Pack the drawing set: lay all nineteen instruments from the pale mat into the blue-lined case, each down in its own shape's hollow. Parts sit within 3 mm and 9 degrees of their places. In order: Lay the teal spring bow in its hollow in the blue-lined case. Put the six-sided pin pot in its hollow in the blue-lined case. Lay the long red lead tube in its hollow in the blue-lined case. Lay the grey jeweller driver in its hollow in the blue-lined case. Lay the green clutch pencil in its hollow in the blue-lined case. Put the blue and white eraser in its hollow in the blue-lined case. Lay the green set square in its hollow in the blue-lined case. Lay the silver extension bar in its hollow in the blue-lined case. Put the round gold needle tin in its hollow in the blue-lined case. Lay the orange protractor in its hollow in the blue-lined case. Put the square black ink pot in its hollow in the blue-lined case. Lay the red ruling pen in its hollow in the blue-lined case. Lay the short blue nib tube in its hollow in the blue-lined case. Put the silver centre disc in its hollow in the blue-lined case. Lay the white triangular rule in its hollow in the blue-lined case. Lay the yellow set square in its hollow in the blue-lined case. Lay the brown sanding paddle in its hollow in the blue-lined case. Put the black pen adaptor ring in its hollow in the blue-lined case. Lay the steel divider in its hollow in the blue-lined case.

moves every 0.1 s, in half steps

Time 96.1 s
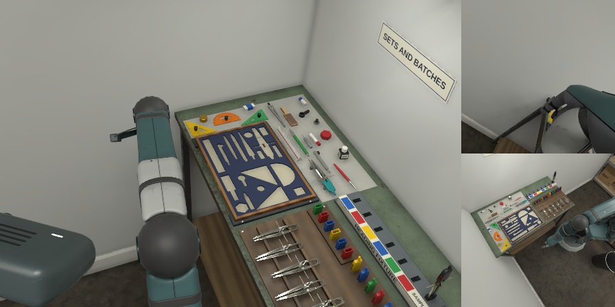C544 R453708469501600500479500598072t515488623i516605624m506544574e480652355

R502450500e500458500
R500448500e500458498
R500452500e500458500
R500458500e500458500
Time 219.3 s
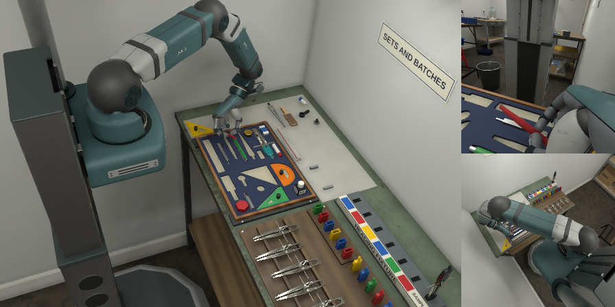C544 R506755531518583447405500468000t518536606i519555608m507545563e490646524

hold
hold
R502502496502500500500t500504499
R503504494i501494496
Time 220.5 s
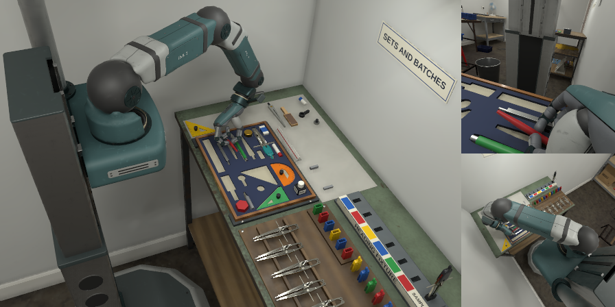C544 R507762529517584449405500468000t518535606i519555608m507545563e492651523

R500506500t500501500i500499500
Rt500499500i500501500
R500500500t500496501i499503500
Rt500495500i499505499
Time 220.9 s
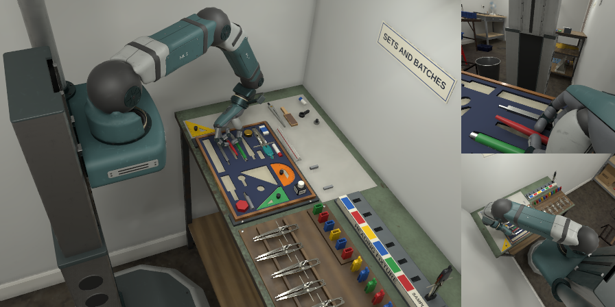C544 R507763529517584449405500468001t518534607i519556608m507545563e492651523

Rt500497500i499506500m500499502
Rt500500499m500499506
R500500500t500501500m500498507
Rm500499507
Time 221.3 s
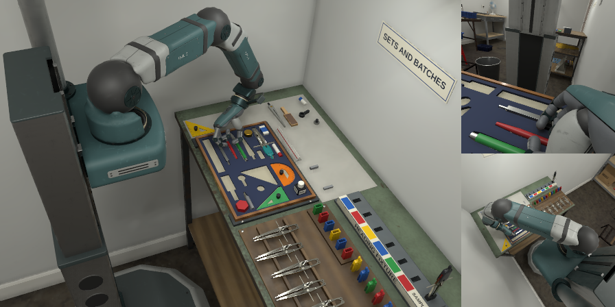C544 R507763529517584449405500468006t518532606i518562608m507543568e492651523

Rm499500506
hold
hold
R500482500m500501501
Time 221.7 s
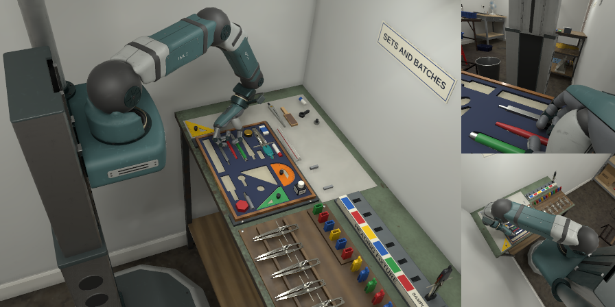C544 R507763529517584449405500468006t518532607i518562608m506543573e492651523

R502464502500502498500t500497500i500503500
R518466516502514482500
R536478532502530464500
R551488545505546451500
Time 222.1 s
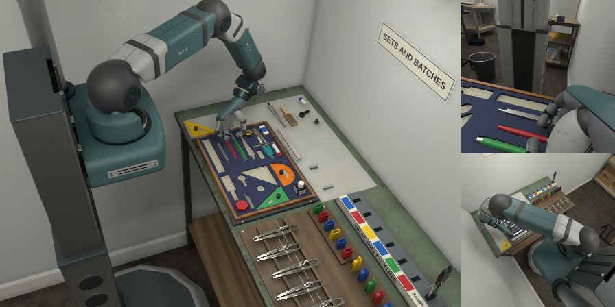C544 R511757532523582448403514479010t518529607i518565608m506544574e492644522

R558496550506556445500
R562498554510562445500
R564500556512566446500
R564500558517568450500
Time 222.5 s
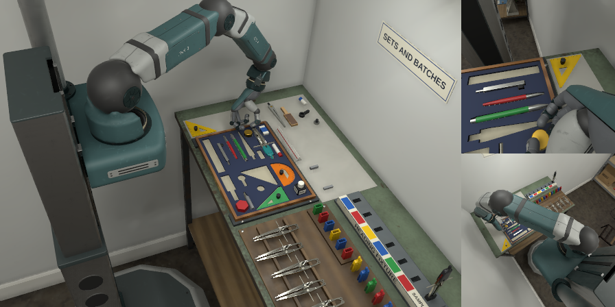C544 R524756544530575440417551523010t518529607i518565608m506544574e494643520

R564500556519570454500
R566498555522572457500
R564498554524574463500
R564500554529574467500
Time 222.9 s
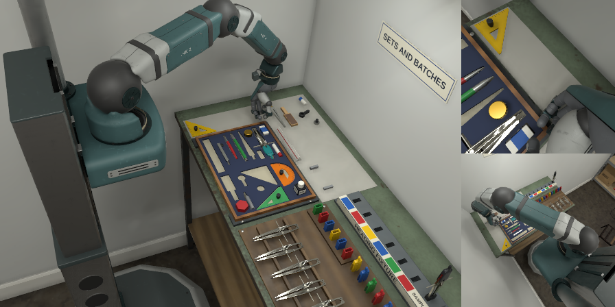C544 R537756556519576438461564567010t518529607i518565608m506544574e497642518

R564500554533574468500
R564500554535574474500
R562498554540574478500
R562500554544574481500
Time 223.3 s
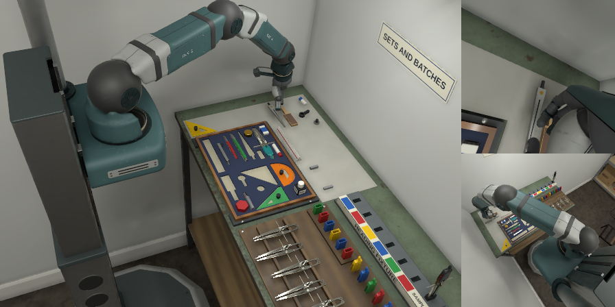C544 R550756569504588453518546587010t518529607i518565608m506544574e499642516

R562500554547572485500
R562502554551570489500
R562502554553566490500
R558504550554560494500
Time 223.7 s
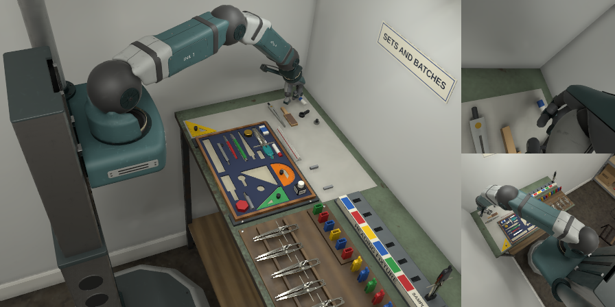C544 R563756582495599489565512575010t518529607i518565608m506544574e501646514

R553504547554552496500
R544510540548544499500
R538516532542536500500
R524526522530522501500
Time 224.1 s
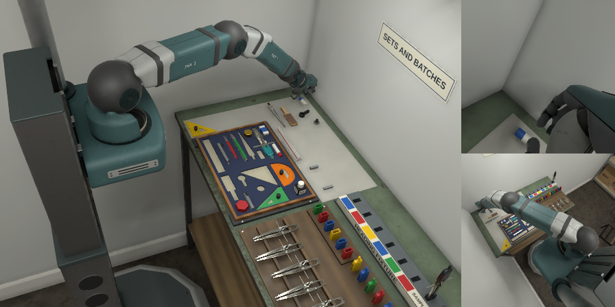C544 R574757593497597525587490549010t518529607i518565608m506544574e502657513

R513532511516512500500
R504524504
hold
hold
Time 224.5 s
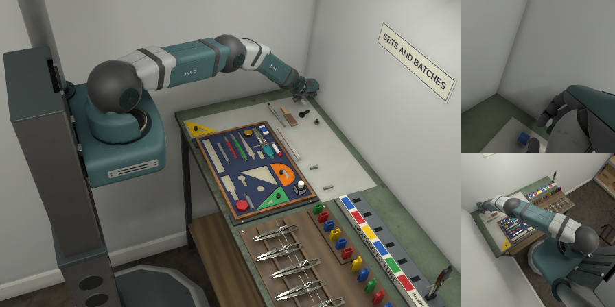C544 R575762595498595532589487543010t518529607i518565608m506544574e502665512

hold
R502490498498498498500t499498500i499502500
R504484498495494494500
R504488496491488491500
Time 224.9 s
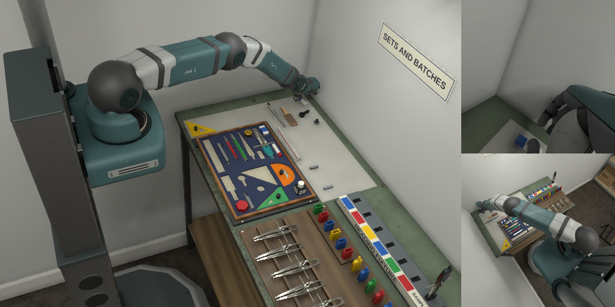C544 R576760595500595531588486545012t517528607i517566608m506544574e502662513

R505496493485484488500t500499500
R509498491480478486500
R511498491478474482500
R509498491478474482500
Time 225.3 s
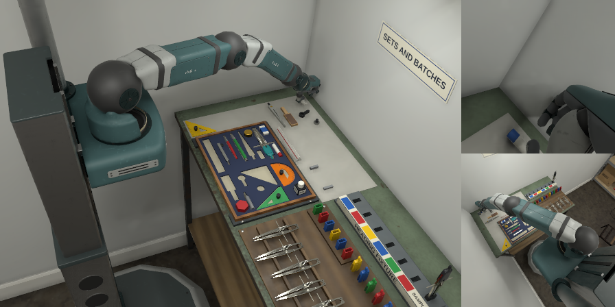C544 R578760592507598518578483561014t517527607i517567608m506544574e502662512

R509500489478476484500
R509500491480478486500
R507502493485482488500
R504508496489486491500
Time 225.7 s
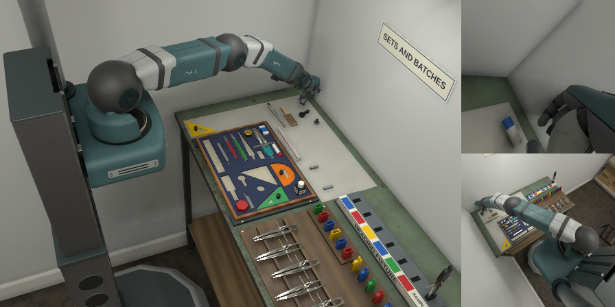C544 R580760590516599506565485575014t517527607i517567608m506544574e503663512

R502514496493492495500
R500512498496496498500
hold
hold
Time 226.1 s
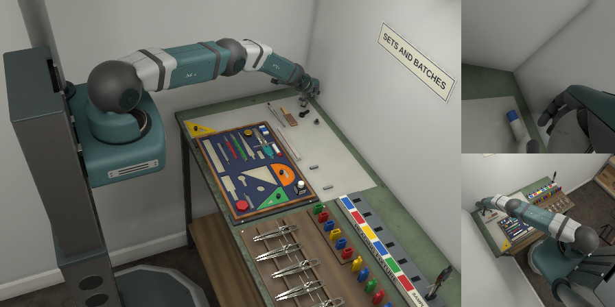C544 R580762590518598503561487578014t517527607i517567608m506544574e502667511

hold
R500490500502504502500t500502499i500498499
R500484500504506504500t500504498i501496498m500500498
R498488500509514509500t500501499i500499499m500499500
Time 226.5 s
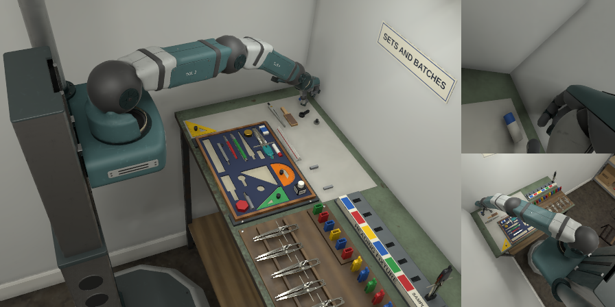C544 R580760590517599504563486576011t517528606i518565607m506544573e503664512

R496494502514520515500t500502499i500498499m500500499
R494500503518526518500t500499501i500501501m500500501
R492502505520530522500
R492500505521532524500
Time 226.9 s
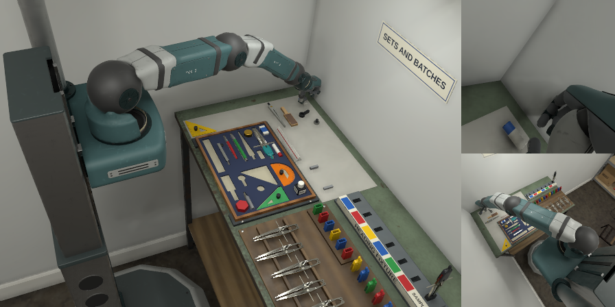C544 R578760591505599515578487561010t517529606i518565607m506543573e503663512

R492500505521534524500m500500501
R494502505521532524500
R494502503518530520500
R494500503516526518500i499501500
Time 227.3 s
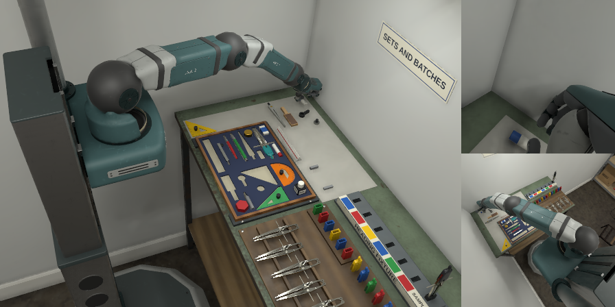C544 R576760592493595530592494540011t517529606i518565608m506543574e503662512

R496502502514522515500
R496510502509514511500
R496516500507510507500
R498510500i500499500
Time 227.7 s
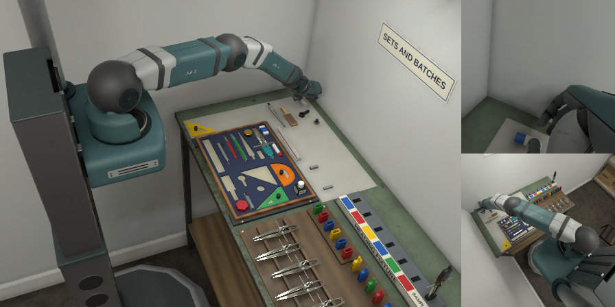C544 R575762593489592538596500528011t517529606i517566608m506543574e503664512

R500504500
hold
hold
R502508500
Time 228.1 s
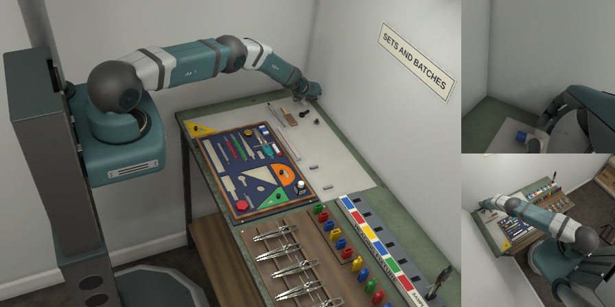C544 R575762593489591539596500527011t517529606i517565608m506543574e502664512

R502516500498498500500
R500520500
R500518500
R500516500
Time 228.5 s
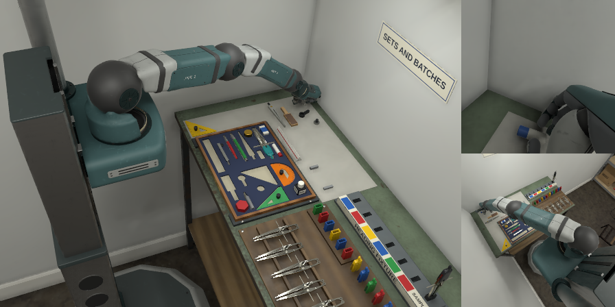C544 R575766593489592538596501528011t517529606i517565608m506543574e501670511

R500510500t500505500i500495500
hold
Ri500495500
Ri500495500
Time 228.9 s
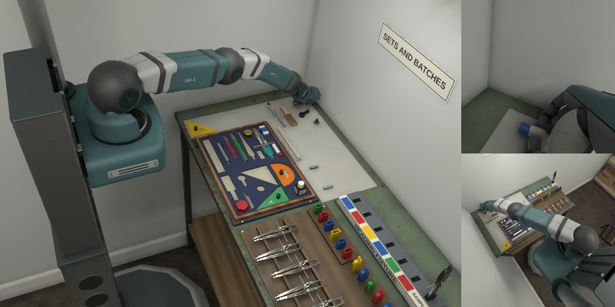C544 R575767593489592538596500528004t517533606i518561608m506543574e501673510

Ri500495500
Rt500498500i500499499
Rt501502498i501497497m500500498
Rt501505497i501495496m500500497
